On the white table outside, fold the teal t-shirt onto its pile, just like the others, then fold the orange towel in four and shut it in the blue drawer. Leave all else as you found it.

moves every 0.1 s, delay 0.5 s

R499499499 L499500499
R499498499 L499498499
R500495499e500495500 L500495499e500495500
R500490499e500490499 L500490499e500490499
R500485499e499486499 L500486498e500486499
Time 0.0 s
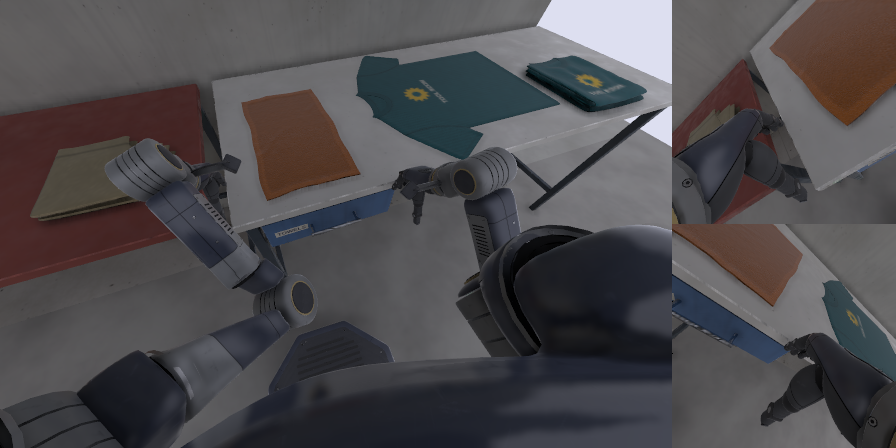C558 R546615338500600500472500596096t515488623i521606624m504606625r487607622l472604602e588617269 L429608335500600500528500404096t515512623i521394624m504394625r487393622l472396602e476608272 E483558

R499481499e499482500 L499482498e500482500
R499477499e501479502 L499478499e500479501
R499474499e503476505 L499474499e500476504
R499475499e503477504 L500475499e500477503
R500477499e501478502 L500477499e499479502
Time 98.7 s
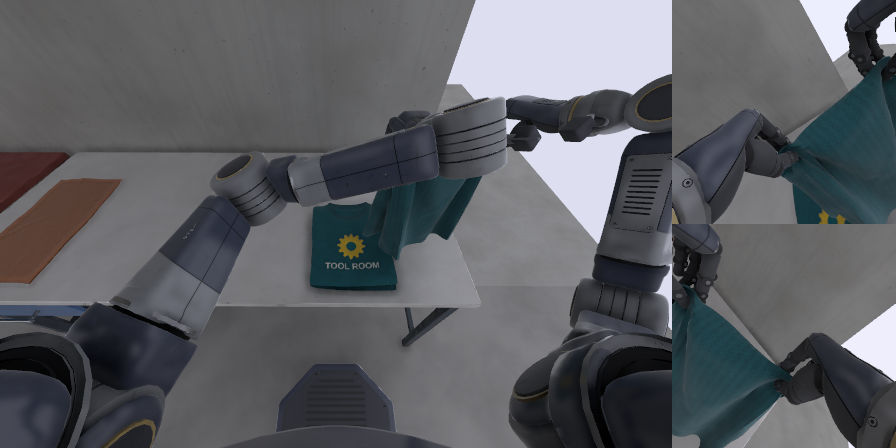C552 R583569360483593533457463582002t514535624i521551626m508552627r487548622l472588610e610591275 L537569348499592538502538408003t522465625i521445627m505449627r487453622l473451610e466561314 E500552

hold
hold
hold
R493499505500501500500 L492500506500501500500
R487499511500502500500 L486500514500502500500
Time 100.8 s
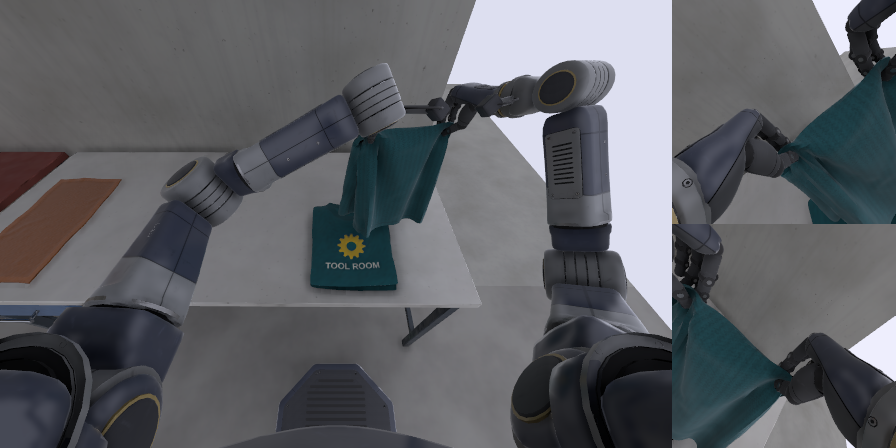C552 R565570380486593535464463586002t514535624i521551626m508552627r487548622l472588610e602586289 L518570372502593538494538408002t522464624i521445627m505449627r487453622l473451610e444565316 E500552

R485499513500502500500 L484500516501502499500e488501498
R485499513501503500500 L483500517500502500500e489499498
R485500514 L484499517e494499499
R485500514500502500500 L484500516500502500500e494501499
R485500513500502500500 L484500516e494500499
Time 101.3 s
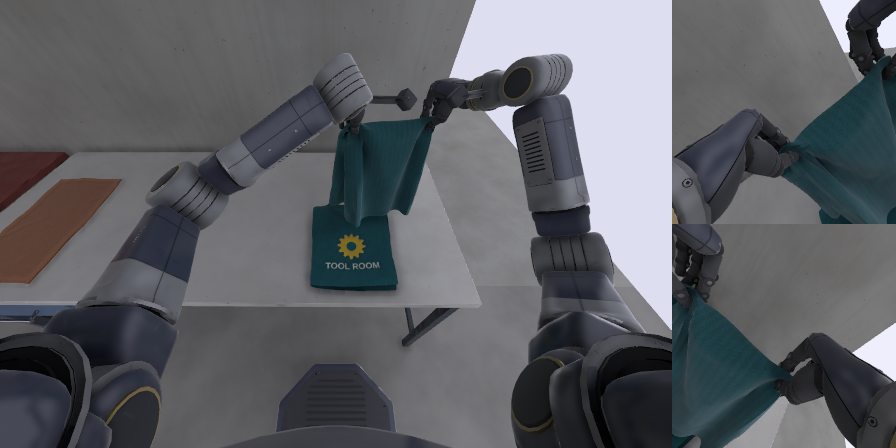C552 R557571388487593535468463587002t513535624i521551626m508552627r487548622l472588610e598583294 L510570382503593537490537408002t522464624i521445627m505449627r487453622l473451610e437566315 E500552

R485499513500502500500 L484499517501502500500
R485499513500502500500 L484499517501502500500t499458477
R485500513501502500500 L484500516500502500500
R485500513501502500500 L484500516500502500500
R485499513500502500500 L484499517501502500500
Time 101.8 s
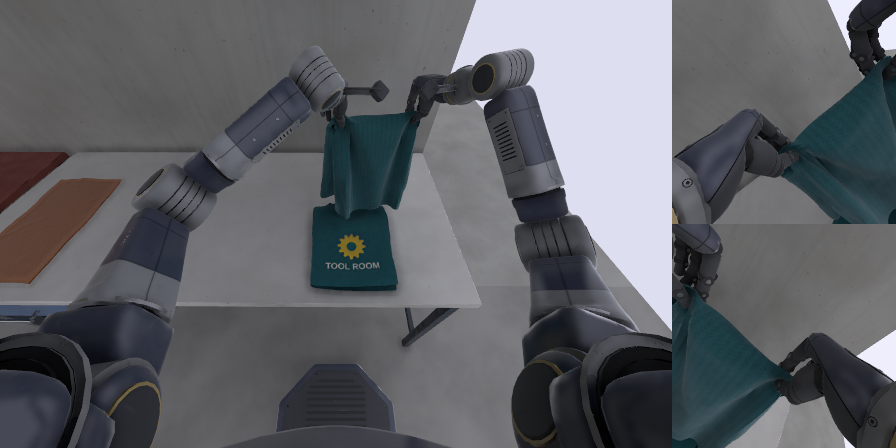C552 R549571397489593535471463588002t513535624i521551626m508552627r487548622l472588610e592580300 L502571392505593537487537408002t523464624i521445627m505449627r487453622l473451610e432567314 E500552

R486499513500502500500 L484499517501502500500
R487499512501502500500 L485500515
R492499507 L491500508
hold
R500499497500501500500 L500498498
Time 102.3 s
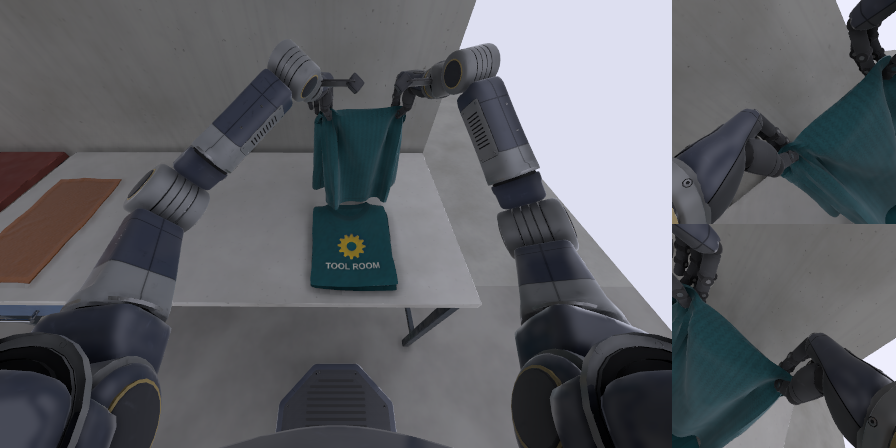C552 R541572405490593536474463589002t513535624i521551626m508552627r487548622l472588610e585576305 L493571402507593536483537409002t523464624i521445627m505449627r487453622l473451610e430567313 E500552

R501499497
L499499498500501500500
hold
hold
hold
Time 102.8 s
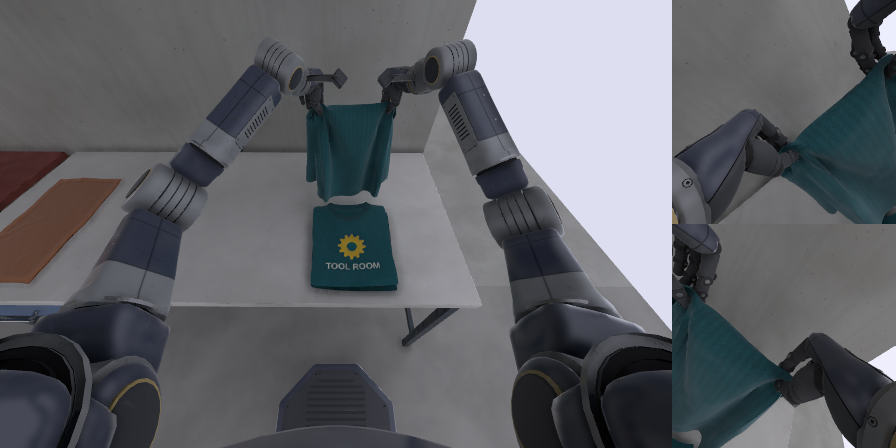C552 R536572410491593536476462590002t513535624i521551626m508552627r487548622l472588610e580573308 L488572409507593537482537409002t523464624i521445627m505449627r487453622l473451610e430566313 E500552

hold
L501498498
R501499498 L501498498
R501499498
L500499498
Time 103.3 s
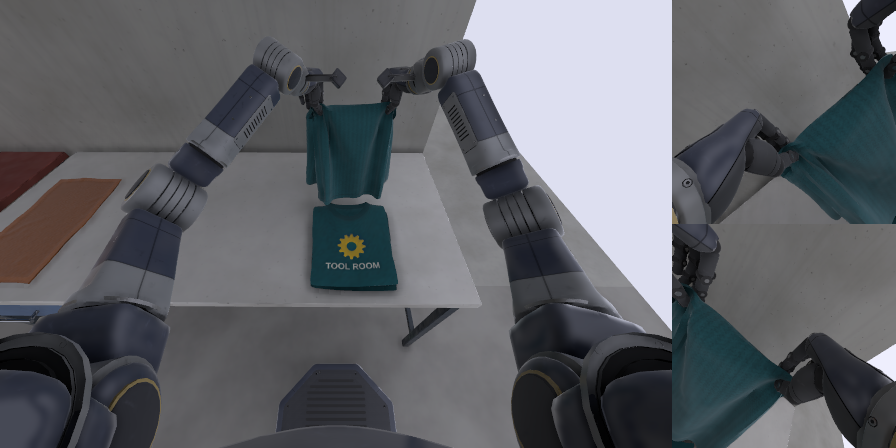C552 R536572410491593536477463590002t513535624i521551626m508552627r487548622l472588610e579573308 L488572409508593537481537409002t523464624i521445627m505449627r487453622l473451610e429566313 E500552

hold
hold
hold
hold
hold
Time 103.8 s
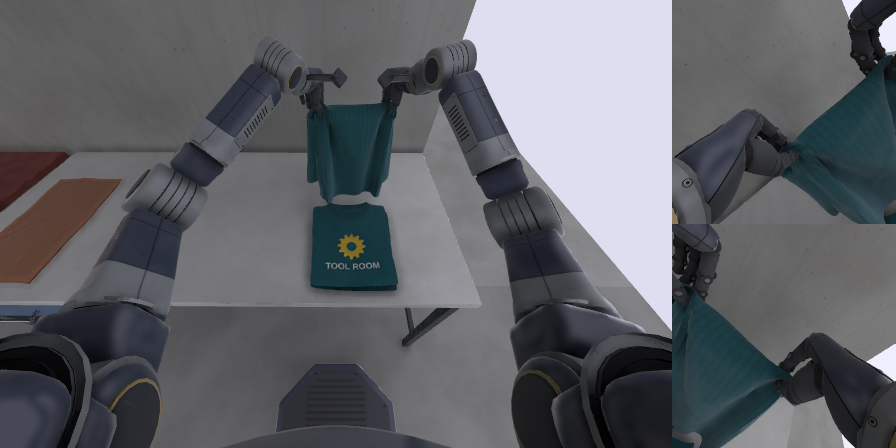C552 R536572410491593536477463590002t513535624i521551626m508552627r487548622l472588610e579574308 L488572409508593537481537409002t523464624i521445627m505449627r487453622l473451610e430566313 E500552

hold
hold
hold
hold
hold
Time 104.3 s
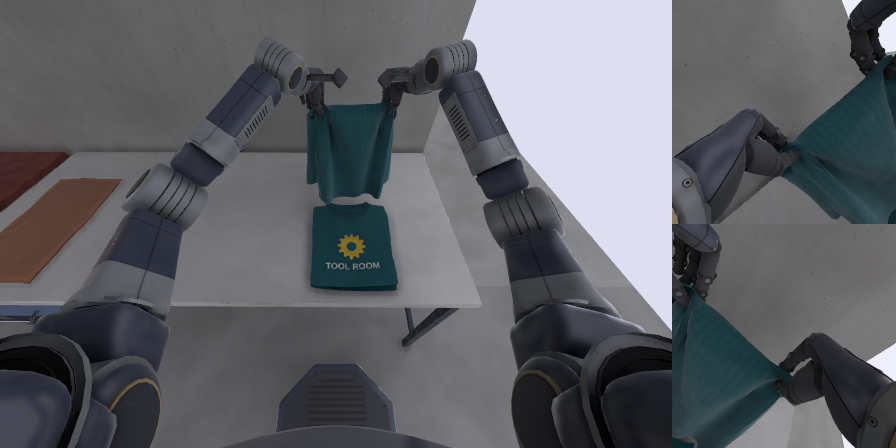C552 R536572410491593536477463590002t513535624i521551626m508552627r487548622l472588610e580574308 L488572409508593537481537409002t523464624i521445627m505449627r487453622l473451610e430566313 E500552

hold
hold
hold
hold
hold
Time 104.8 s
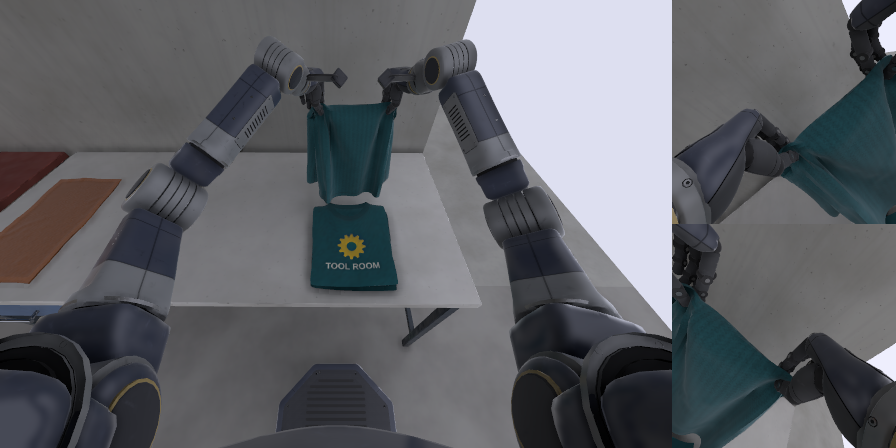C552 R536572410491593536477463590002t513535624i521551626m508552627r487548622l472588610e580574308 L488572409508593537481537409002t523464624i521445627m505449627r487453622l473451610e430566313 E500552

hold
R500503504 L499503504
R500507509 L499507509
R500508512 L499509512
R500508512 L499509512
R500508511 L499508511
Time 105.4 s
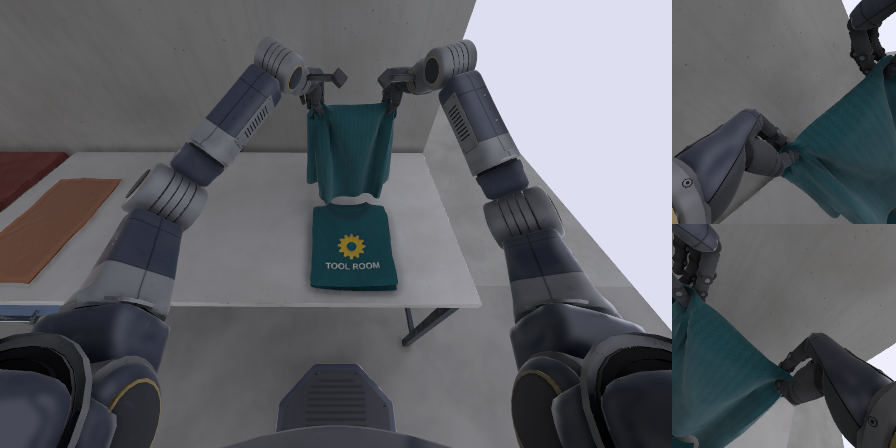C552 R536572410491593536477463590002t513535624i521551626m508552627r487548622l472588610e580574308 L488572409508593537481537409002t523464624i521445627m505449627r487453622l473451610e430566313 E500552

R499509509 L499508510
R500510504 L499510504
R500513498 L499513498e498505499
R500514495 L499514495
R500513494 L499513494
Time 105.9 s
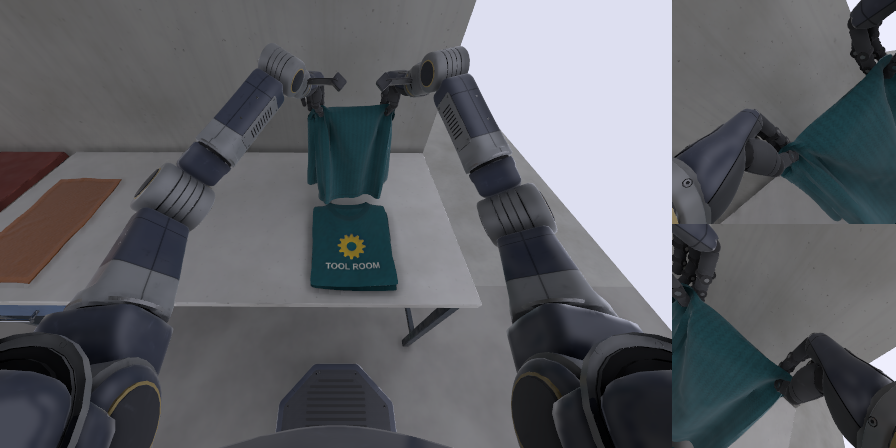C552 R536576416491593536477463590002t513535624i521551626m508552627r487548622l472588610e576573310 L488576414508593536481537409002t523464624i521445627m505449627r487453622l473451610e433566314 E500552

R501509489e507508495 L500510489
R501505484 L500506484
R500503481 L499503482
R500503481 L500503481
R500503482 L500503482
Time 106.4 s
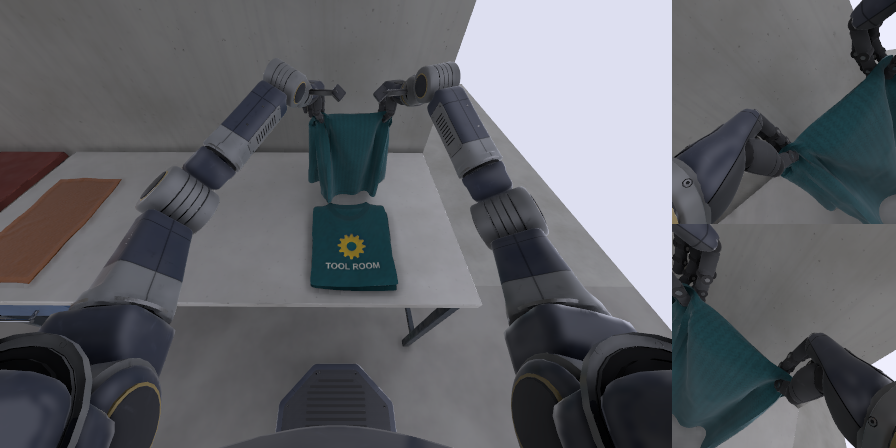C552 R536583418491593536477463590002t513535624i521551626m508552627r487548622l472588610e575576309 L488582417508593537481537409002t523464624i521445627m505449627r487453622l473451610e433569314 E500552

R500504482 L500504482
R501504482 L500504482
R500504482 L500504482
R500503482 L500503482
R500503482 L500503482e492505496
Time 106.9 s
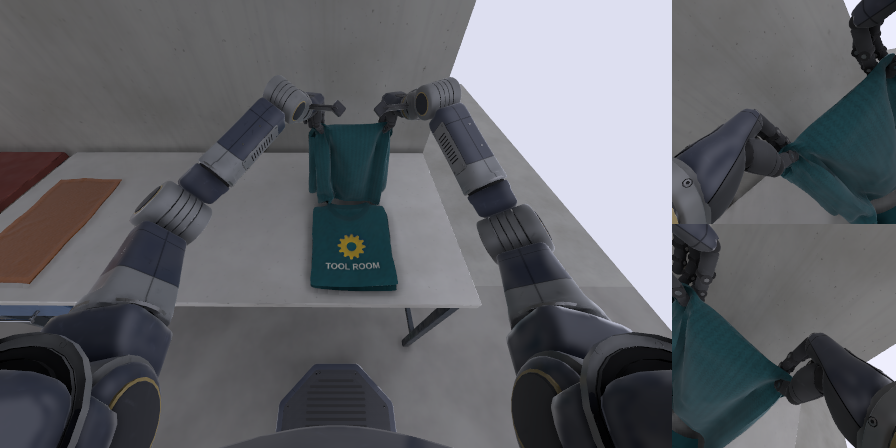C552 R536587411491593537477462590002t513535624i521551626m508552627r487548622l472588610e580583305 L488586409508593537481538409002t523464624i521445627m505449627r487453622l473451610e428574311 E500552

R501503482e508507492 L499503482e492504496
R501503482 L500504482e493506495
R501507482 L500507482
R500511483 L500511483
R500512483 L500512484
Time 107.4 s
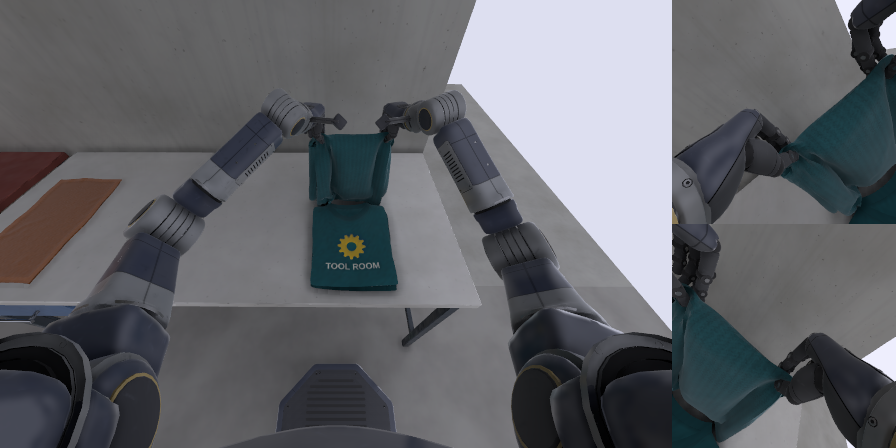C552 R536589401491593537477462590002t513535624i521551626m508552627r487548622l472588610e584589300 L488589400508593537481538409002t523464624i521445627m505449627r487453622l473451610e423580309 E500552

R500512483 L500512483
R500512483 L500512483
R500512483 L499512483
R501512484 L500512483
R500512484 L500512483e495509493
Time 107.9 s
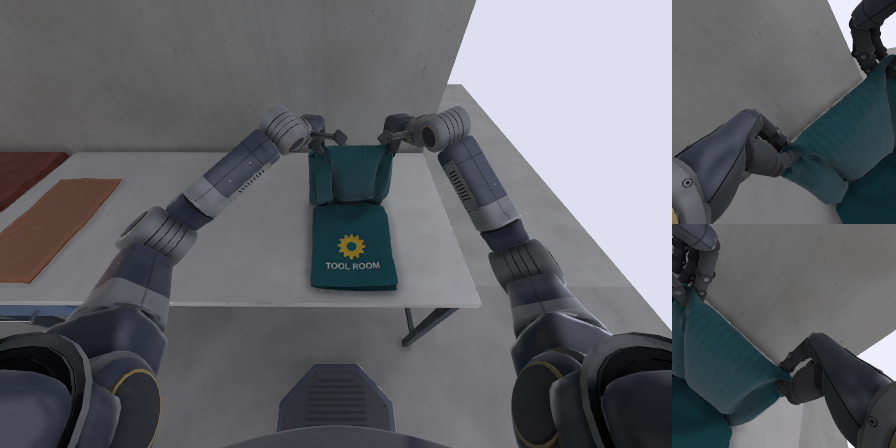C552 R537593392491593537477462590002t513535624i521551626m508552627r487548622l472588610e588595295 L488593391508593537481538409002t523464624i521445627m505449627r487453622l473451610e419584305 E500552

R500512483 L500512484
R500512483 L500512484
R501512484 L500512483
R500512483e502510485 L500512483
R501511483 L500512483
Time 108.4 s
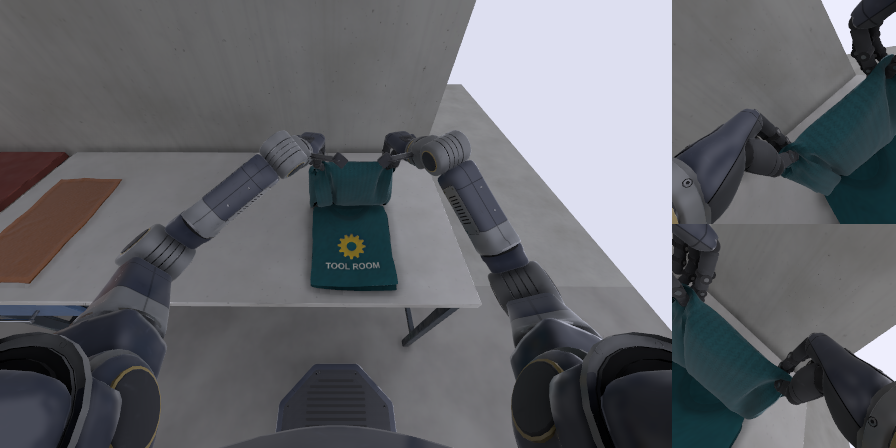C552 R537600384491593537477462590002t513535624i521551626m508552627r487548622l472588610e589603288 L489600382508593537481538409002t523464624i521445627m505449627r487453622l473451610e416591301 E500552

R500512483 L500512483
R500512483 L500512483
R500512484 L500512484
R501512484 L500512484e497509490
R500512483 L500513483e497509489
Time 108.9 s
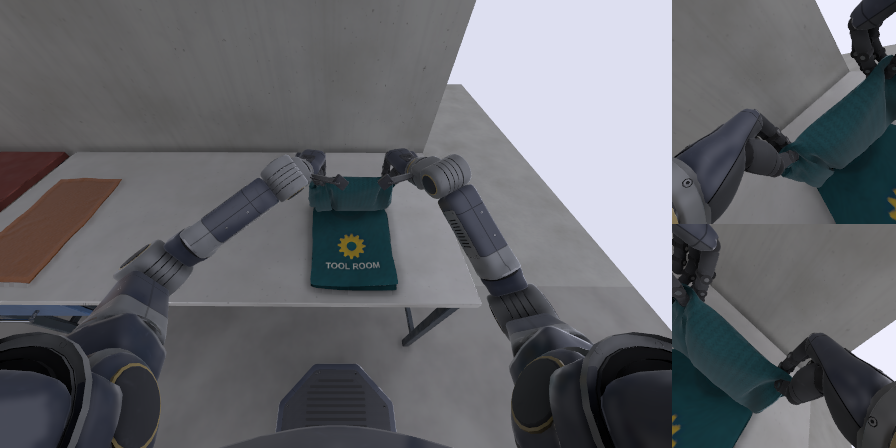C552 R537607375491593537477462590002t513535624i521551626m508552627r487548622l472588610e589610279 L489607374508593537481538409002t523464624i521445627m505449627r487453622l473451610e414597296 E500552

R501512483 L500512483e498510488
R501512485 L500511484e499510489
R500507490 L500507490e499505494
hold
hold
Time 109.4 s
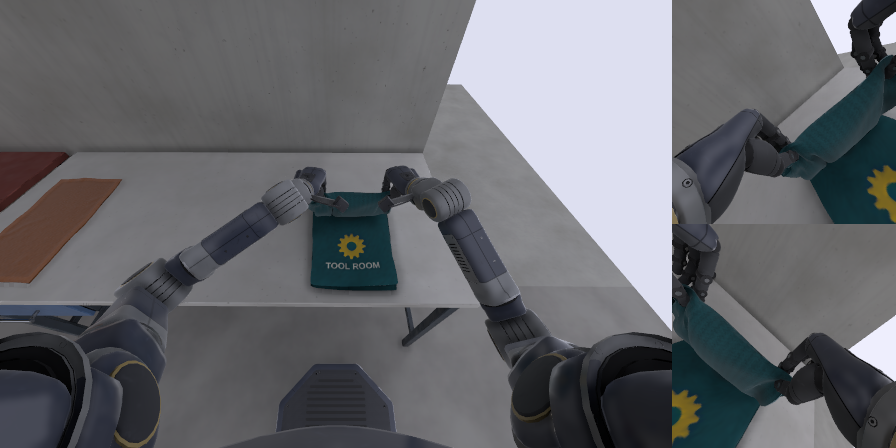C552 R537615366491593537477462590002t513535624i521551626m508552627r487548622l472588610e587618269 L489614365508593537481538409002t523464624i521445627m505449627r487453622l473451610e413604290 E500552

hold
hold
hold
L499499499
hold
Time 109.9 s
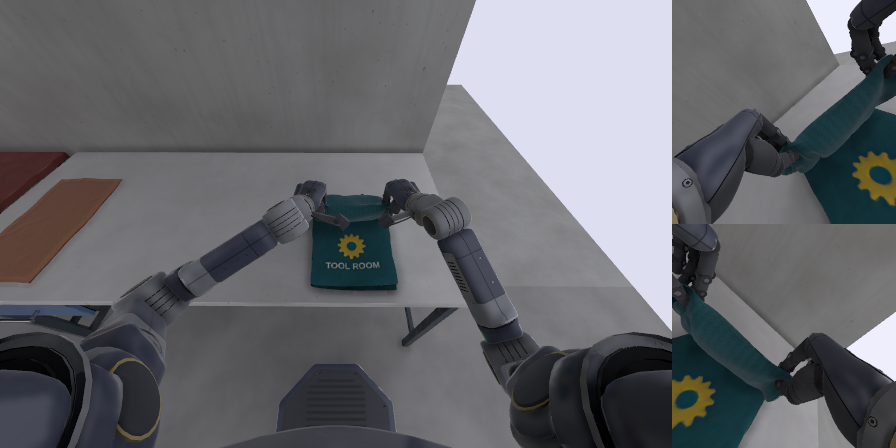C552 R538619361491593536477462590002t513535624i521551626m508552627r487548622l472588610e585622262 L489619359508593537481538409002t523464624i521445627m505449627r487453622l473451610e412608285 E500552

hold
L499499499
L499499499
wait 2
Re497502501
R500499499e487507499
Re479510498
Re477509497
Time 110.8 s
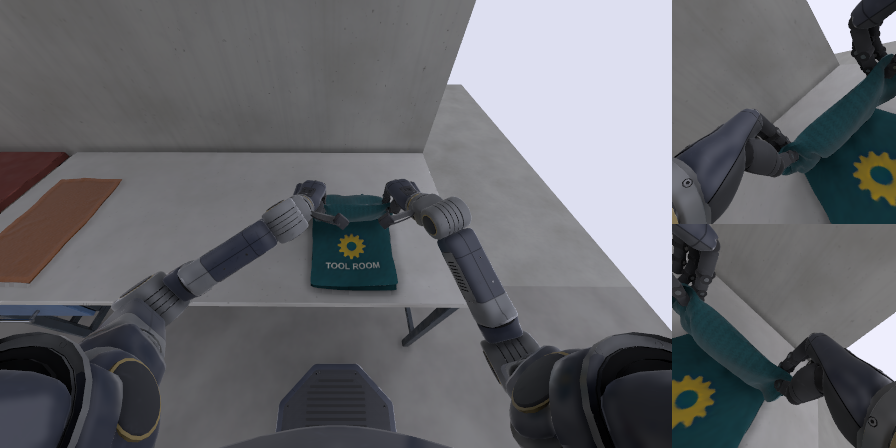C552 R538619361491593536477463590002t513535624i521551626m508552627r487548622l472588610e585622262 L489619359508593537481537409002t523464624i521445627m505449627r487453622l473451610e412608285 E500552

Re478508498
Re480507499
Re481506499
Re482505499
R500501496e484505495 L500502496
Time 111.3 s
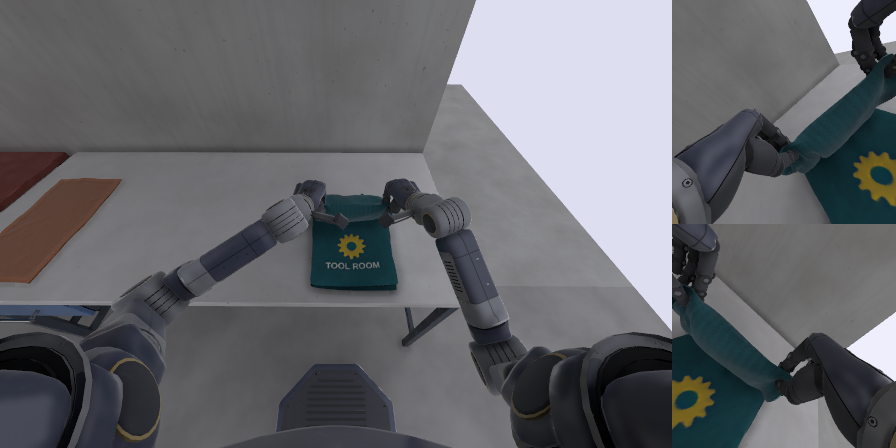C552 R538619361491593536477463590002t513535624i521551626m508552627r487548622l472588610e579625261 L489619359508593537481537409002t523464624i521445627m505449627r487453622l473451610e412607285 E500552

R501507490501500500500 L500507490501500500500
R501511485 L500511485
R501512484502500500500 L500512484502500499500
R501512484 L500512485
R501512485501500501500 L500513485501500500500
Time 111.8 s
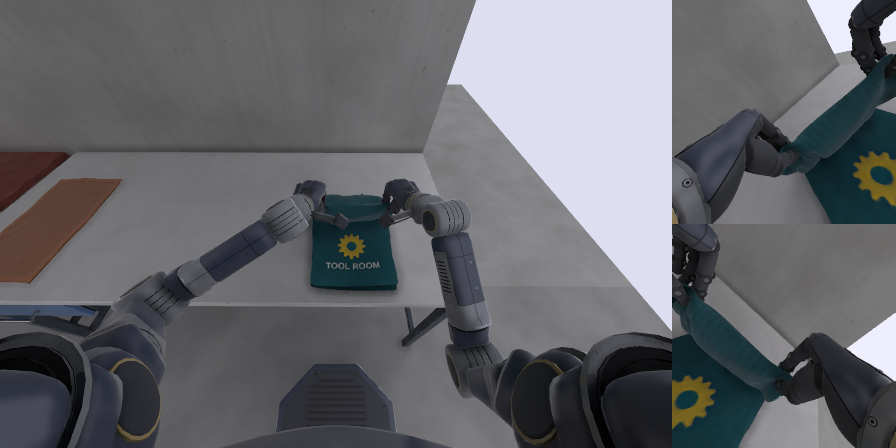C552 R537620360491593536477463590002t513535624i521551626m508552627r487548622l472588610e568629260 L489619359508593537481537409002t523464624i521445627m505449627r487453622l473451610e412607285 E500552

R501512485501500501500 L500513485501500500500
R501513485501500500500 L500513484501500500500e498508484
R500512485501500500500i497474487 L500512484501500500500e498507484
R500512484501500500500 L500512485502500500500e499507483
R501512484501500500500 L500512485
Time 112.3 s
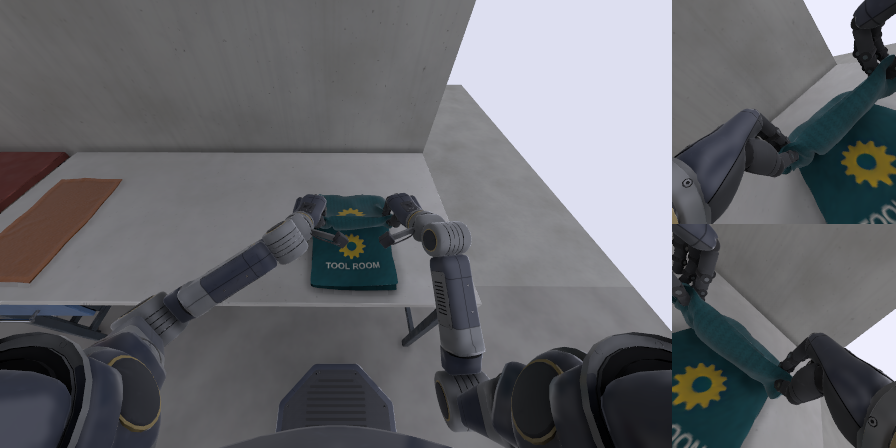C552 R538626353491592538477461589002t513535624i521551626m508552627r487548622l472588610e561632248 L489626352509592539481540410002t523464624i521445627m505449627r487453622l473451610e412613277 E500552

R501512485501500501500 L500513484501500500500
R501513485502500501500 L500513484501500500500
R501513485 L500512485501500500500
R501512485501500500500 L501512485501500500500
R501512484 L501513484501500500500
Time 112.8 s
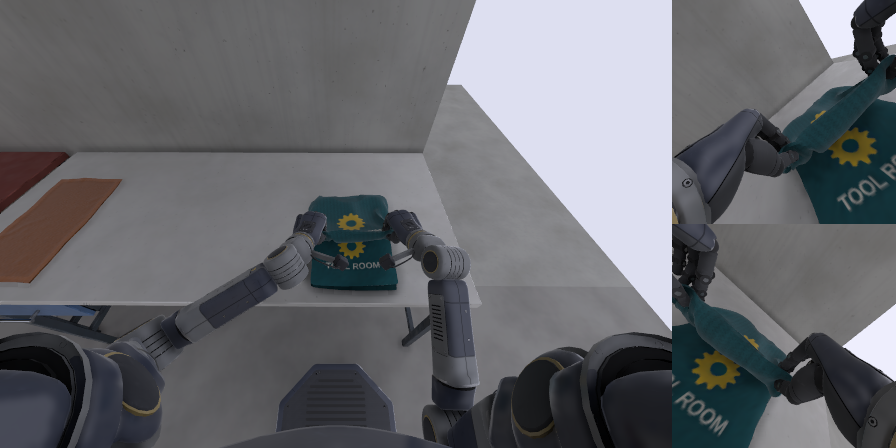C552 R538633345490591540477459588002t514535624i522551626m508552627r487548622l472588610e551633235 L489633344509591541482542411002t523464624i521445627m505449627r487453622l473451610e411618268 E500552

R501513484501500500500 L500513484501500500500
R501513485 L500513485501500500500
R501513485501500501500 L500513485501500500500
R501513485 L500513485501500500500
R501513485501501500500e497491482 L500512485501500500500
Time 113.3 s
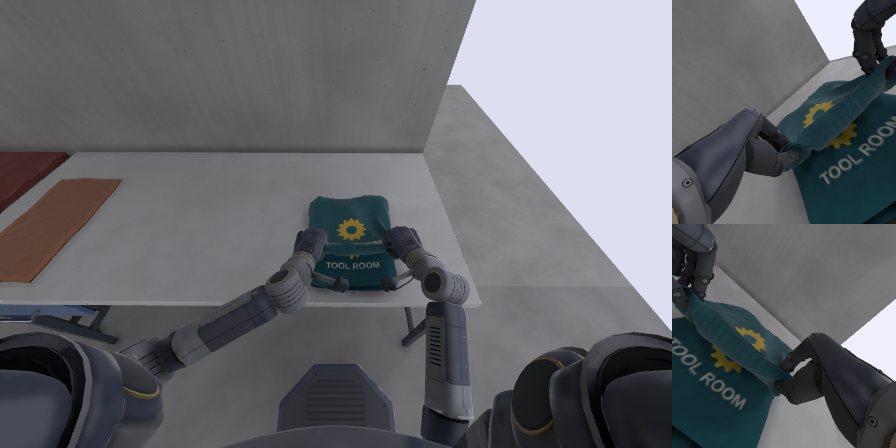C552 R538641338489590542477456587002t514535624i522551626m508553627r487548622l472588610e541630222 L490640337509590543482544412002t523463624i521445627m505449627r487453622l473451610e410621259 E500552

R501512485502500500500e504492480 L500512485501500500500
R501510487e507494485 L500510487501500500500
R501505493 L500505493
hold
L500500500500500500500
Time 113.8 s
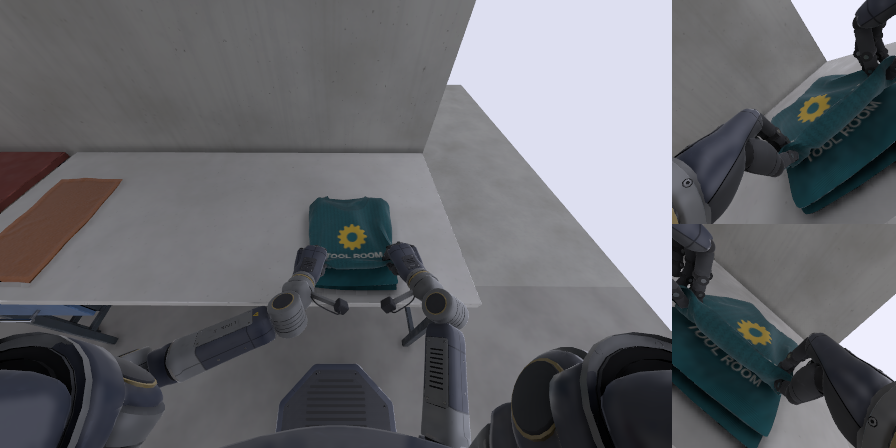C552 R539648330489589544478454586002t514535624i522551626m508553627r487548622l472588610e535625212 L490648329510589545482546413002t523463624i521445627m505449627r487453622l473451610e406619255 E500552

hold
hold
hold
R500500497 L500501496
R500501495 L500501495
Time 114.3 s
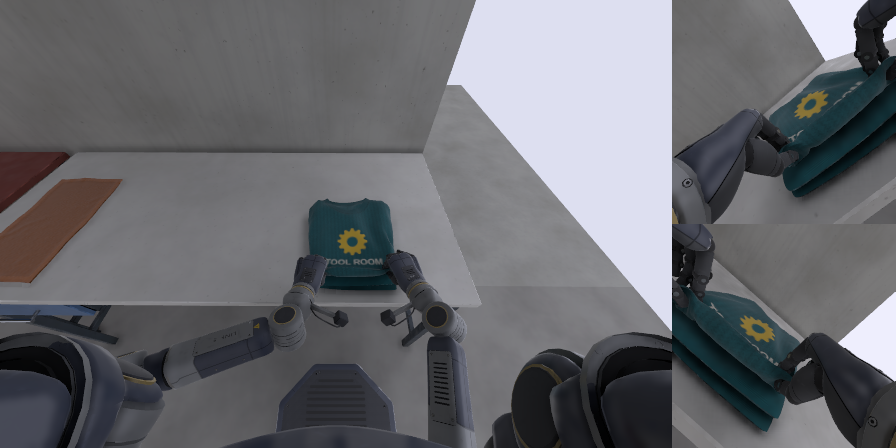C552 R539652326488588546478453585002t514535624i522551626m508553627r487548622l472588610e536622206 L490651325510588546482547414002t523463624i521445627m505449627r487453622l473451610e404618254 E500552

R501501493 L500501494
R501501494 L500501494
R500500496 L500501496
hold
hold
hold
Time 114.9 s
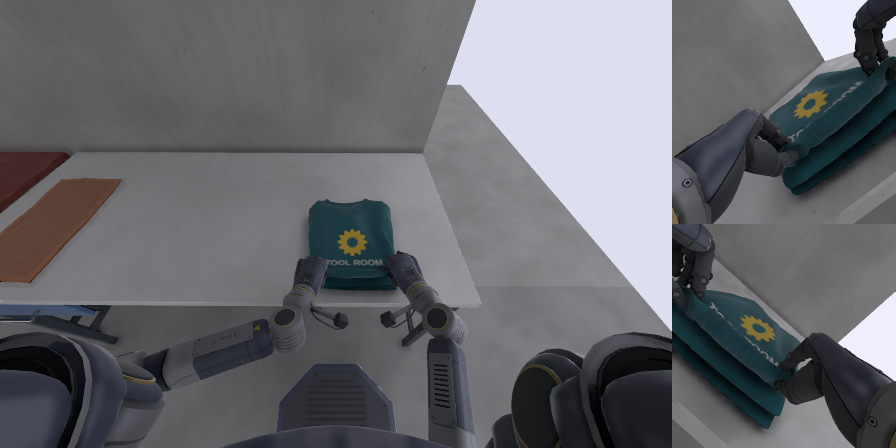C552 R539652325489588545478453585002t514535624i522552626m508553627r487548622l472588610e536622205 L490652324510588546482547414002t523463624i521445627m505449627r487453622l473451610e404618253 E500552

Rt506536482i497478489m497487492r500501500l501499500 Lt498463480i498526488m500513492r500498500l499498500
Rt504518493i499497498m497499496r499510501l501496501 Lt495482492i499510495m499498497r499488501l498490501
Rt502495500i499513501m498514499r499520501l501490500 Lt492506499i500490498m499485498r499479501l498477501
Rt502485501i499519499m501520500r500521500l501492499 Lt492516500i500484499m499484499r500477501l500477500
Rt501481501i499516497m501517499r500512499l500495499 Lt492519500i500484498m500484498r501486499l502485499
Rt500487501i500512498m500509499r501505499l500501499 Lt496515500m500490499r501493499
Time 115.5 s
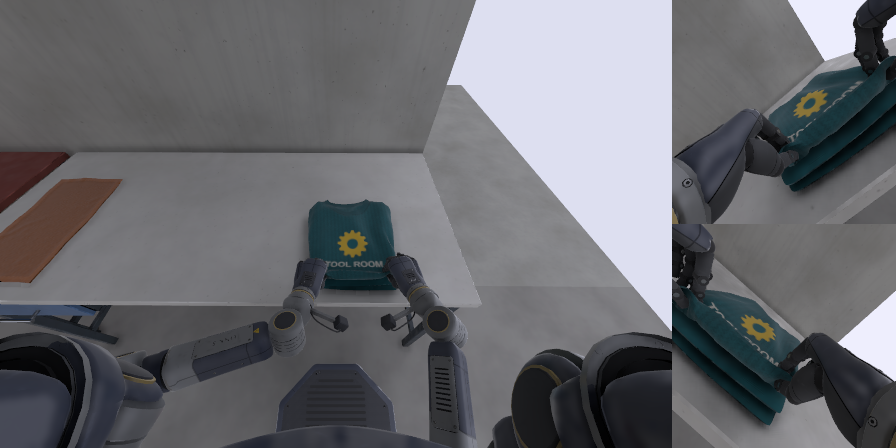C552 R539652324488588545478453585002t514535624i522552626m507553627r487548622l472588610e536621204 L490652323510588546482547414002t523463624i521445627m505449627r487453622l473451610e404618253 E500552

Rt500496500i500504500m500502500r501504499l500499499 Lt499505500i500497499l501498499
Lt500499501i500501500m500499501
Rt500502500 Lt501496500i500499500m500499500r500502500l500502500
Rl500499500 Lt501490499i500502500m500501500r500503500l500503500
Lt502484497i500506499m500503499r500503500l500503500
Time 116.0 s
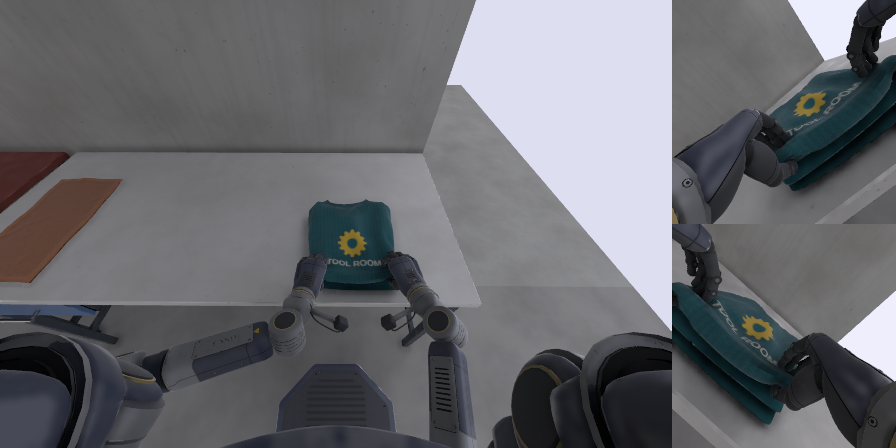C552 R539652324489588545478453585035t515522624i521571625m504573625r487570622l472577610e536621204 L490652323510588546482547414035t515478624i521427625m504429625r487428622l472426610e404618254 E500552

L500499498t501484497i500507499m500504499
Lt501491498r500502500l500502500
Lt500499500m500502500r500503500l500503500
R500499498 Lt500504502i500500501r500504500l500504500
Lt499505502i500499501m500501501
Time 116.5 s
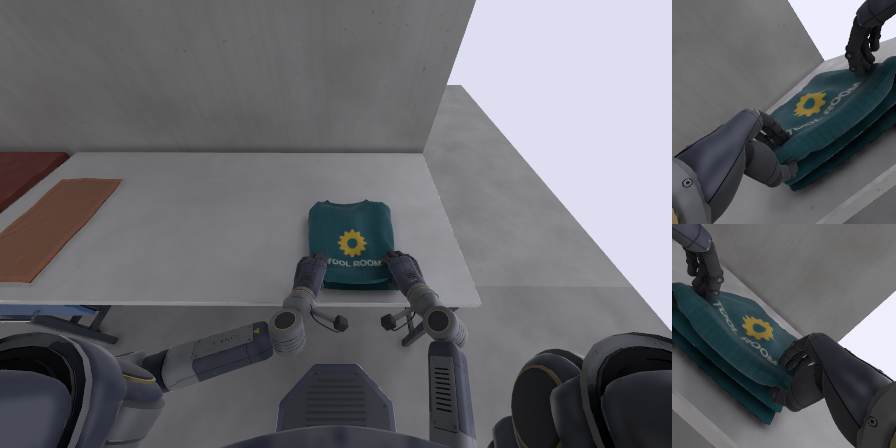C552 R539652324488588545478453585037t515521624i521573625m504573626r488573621l472575609e536621204 L490652323510588546482547414033t515475624i521426625m504427625r487429622l472427609e404618254 E500552

Lr500502500l500502500
Lt500502501m500501501r500502500l500502500
Lt500502500
hold
Lt500501500m500501500r500501500l500501500
hold
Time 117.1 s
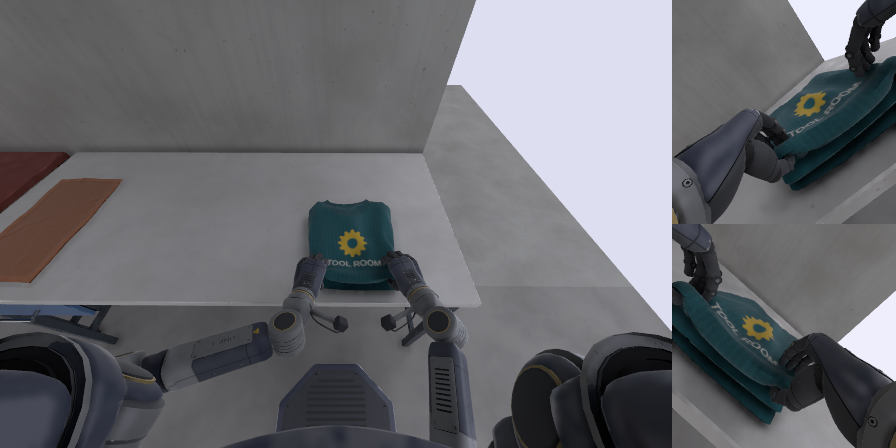C552 R539652324488588545478453585037t515521624i521573625m504573626r488573621l472575609e536621204 L490652323510588546482547414022t515468623i521431625m504431625r487434622l472432609e404618254 E500552

hold
hold
Lt500501500
R501500500 L501499499
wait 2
R500500499
hold
R500499498
R501497495 L500498496
R502495492499500500500 L499496492499500500500
R502495491 L498494490
R502494491499500500500 L498494490499500501500
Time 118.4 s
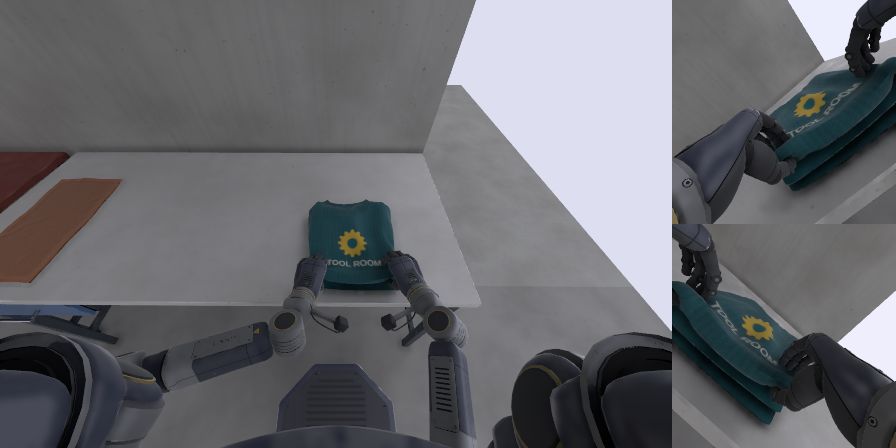C552 R539652324488588545478453585037t515521624i521573625m504573626r488573621l472575609e536621204 L490652323510588546482547414025t515472624i521431625m504432625r488436622l472434609e404618254 E500552

R501494491 L499494491499500501500
R502495491499500499500e502496493 L499495491
R502495491e505496492 L499495491499500500500t500507501i500497500m500495500r500491500l500491500
R503493491498501500500e504496493 L497493492498499500500
R509488494496502500500e499500501 L491487493496498500500
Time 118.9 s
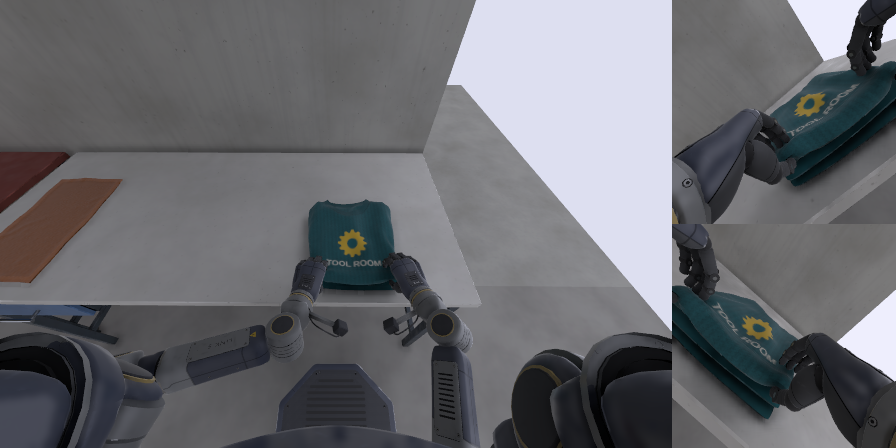C552 R539650321488589544478454586037t515521624i521573625m504573626r488573621l472575609e535620202 L489650319510589545482546413025t515472624i521431625m504432625r488436622l472434609e403617254 E500552

R516482496495503499500e495505510 L484482495495497501500t500503500
R519479497494503499500 L481479496494497501500r500499500
R519478498494503499500 L481479497494496501500
R520478498494504499500 L481479497494496501500
R520479497494504499500 L481479496493497501500
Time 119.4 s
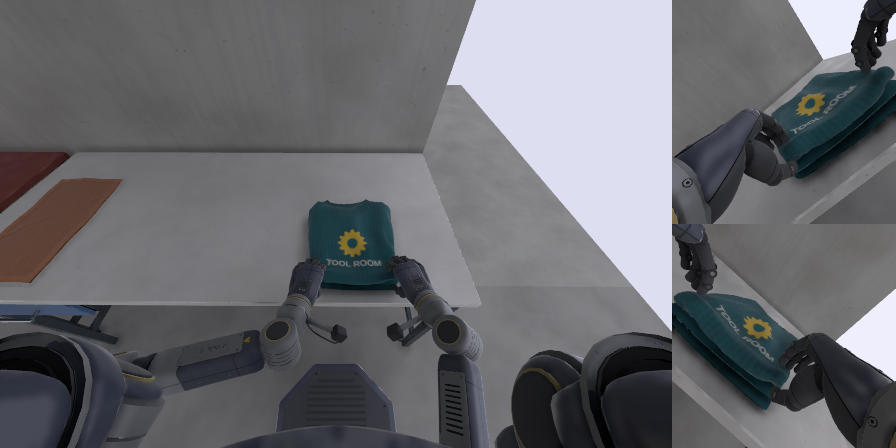C552 R541647316490590541478457588037t515521624i521573625m504573626r488573621l472575609e536617198 L488647315509590542483543412034t515477625i521428625m504428625r487428622l472426609e401616254 E500552

R519479497494503499500 L482479496493497501500
R519479498494503498500 L482479496494496501500
R520479498493504498500 L481479496494496501500
R518480497494504499500 L482480497494496501500
R511488498496502500500 L490488498
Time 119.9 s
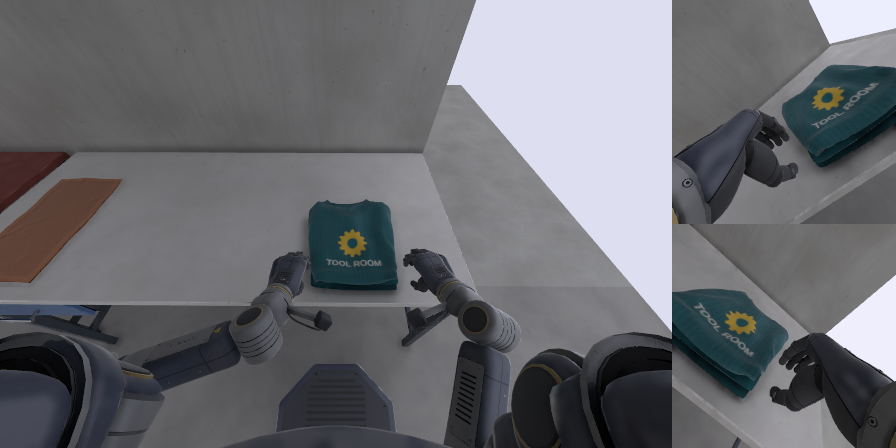C552 R551635315494595532483468593037t515521624i521573625m504573626r488573621l472575609e536622206 L477635313505595532488532406037t515479625i521428625m504427625r487427622l472425609e397613251 E500552

L497496498
R500499498
hold
R500500499
B500502500
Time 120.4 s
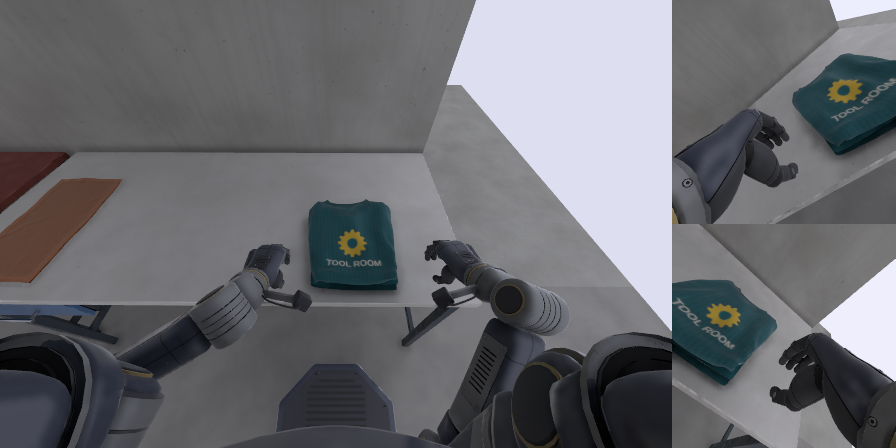C552 R561625313498598521489478597037t515521624i521573625m504573626r488573621l472575609e543631224 L467625311502598521494521402037t515479625i521428625m504427625r487427622l472425609e397613249 E500552

B500506500
B500510500
B501514500
B501518500
B501522500
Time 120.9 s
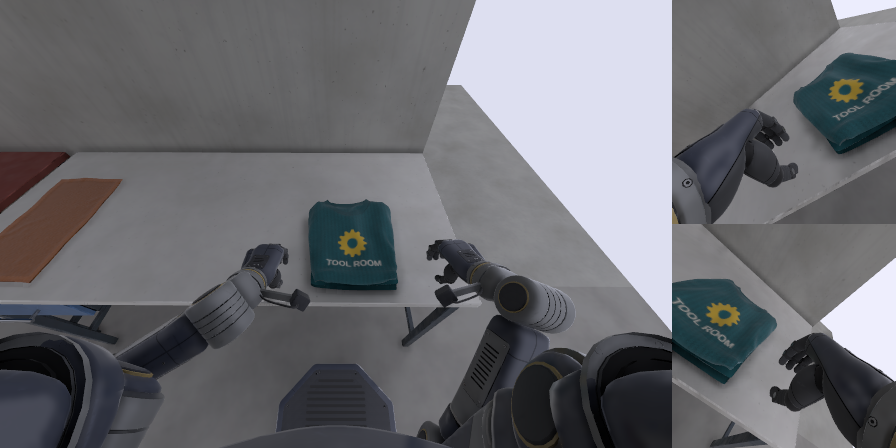C552 R562625313498598520489480597037t515521624i521573625m504573626r488573621l472575609e544631227 L466624311502598521494521402037t515479625i521428625m504427625r487427622l472425609e396613249 E500552

B500526500
B501530500
B501534501
B501537501
B501540500
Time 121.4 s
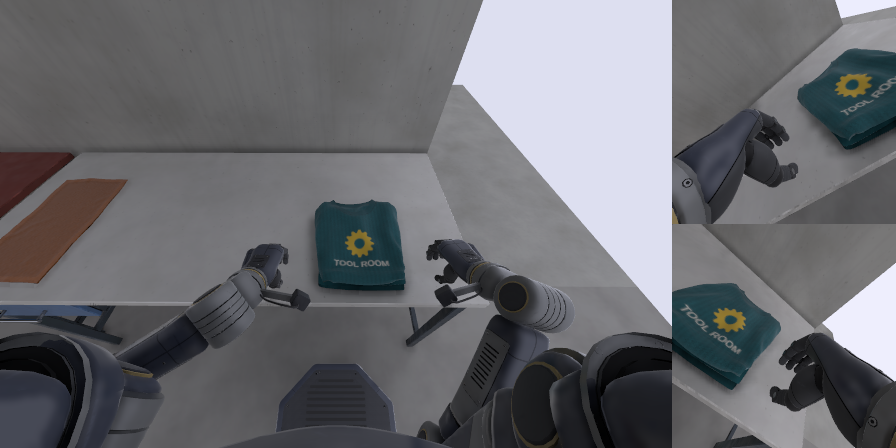C552 R562625313497598520489480597037t515521624i521573625m504573626r488573621l472575609e545631227 L466624311502598521494521402037t515479625i521428625m504427625r487427622l472425609e397613249 E500552

B501543500
B501547500
B502550500
B502552501
B501555501
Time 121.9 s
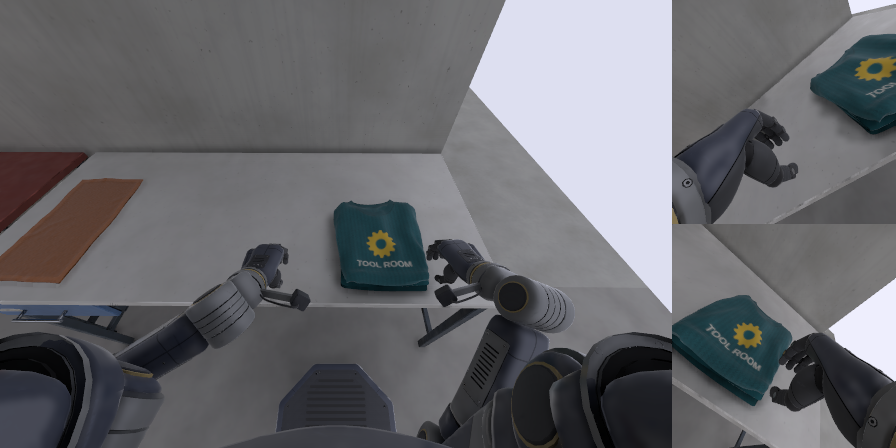C552 R562625313498598520489480597037t515521624i521573625m504573626r488573621l472575609e544631227 L466624311502598521494521402037t515479625i521428625m504427625r487427622l472425609e396613249 E500552

B501558500
B502560500
B502562501
B502564501
B502566500
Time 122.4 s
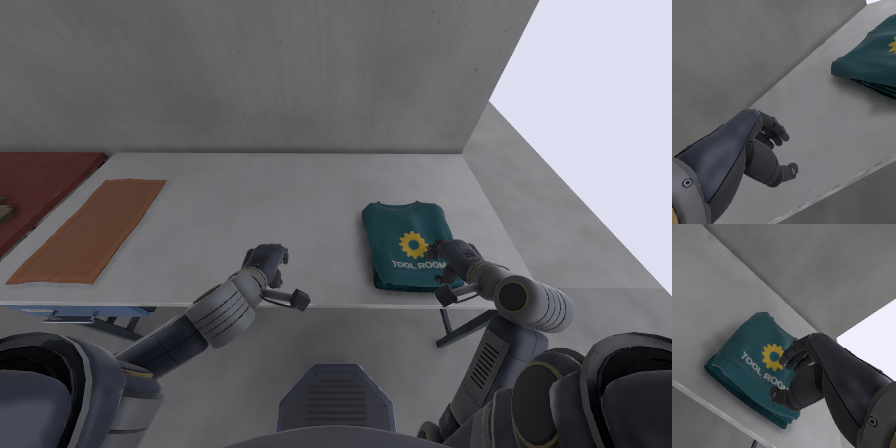C552 R562625313498598520489480597037t515521624i521573625m504573626r488573621l472575609e547631227 L466624311502598521494521402037t515479625i521428625m504427625r487427622l472425609e400613249 E500552

B502567500
B502568501
B502570501
B502571500
B502571500
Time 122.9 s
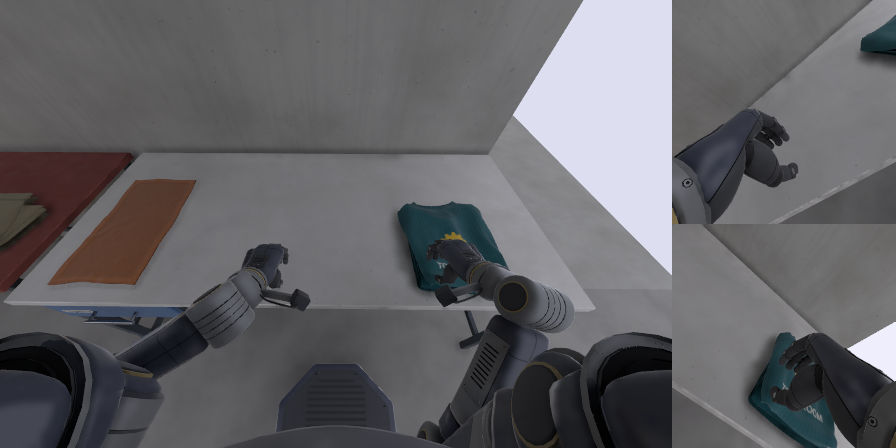C552 R562625313498598520489480597037t515521624i521573625m504573626r488573621l472575609e548631227 L466624311502598521494521402037t515479625i521428625m504427625r487427622l472425609e400613249 E500552

B502571501
B502571501
B502571501
B502570500
B502570500
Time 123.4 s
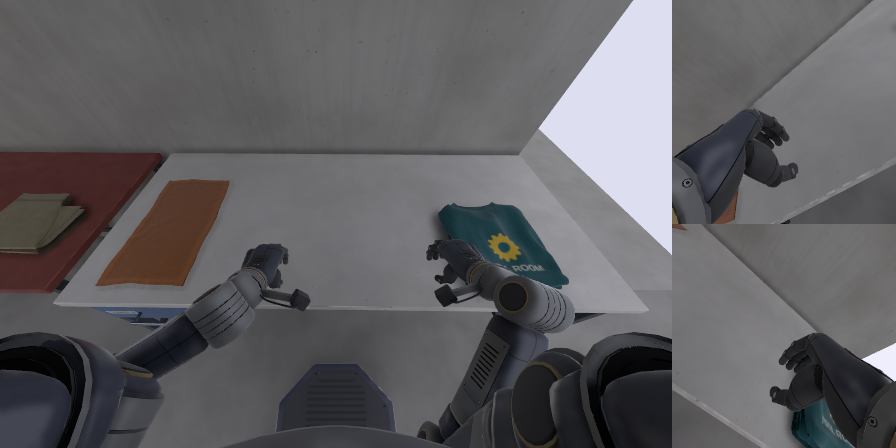C552 R562625313498598520489480597037t515521624i521573625m504573626r488573621l472575609e548631227 L466624311502598521494521402037t515479625i521428625m504427625r487427622l472425609e401613249 E500552

B502569501
B502568501
B502567500
B502566500
B501564501
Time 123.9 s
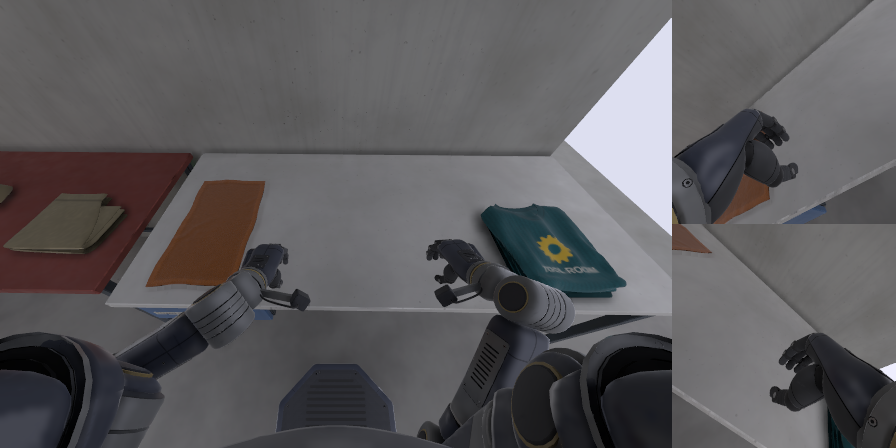C552 R562624313498598520489480597037t515521624i521573625m504573626r488573621l472575609e548631227 L466624311502598521494521402037t515479625i521428625m504427625r487427622l472425609e401613249 E500552

B501561501
B502559500
B502557500
B502555500
B501552501
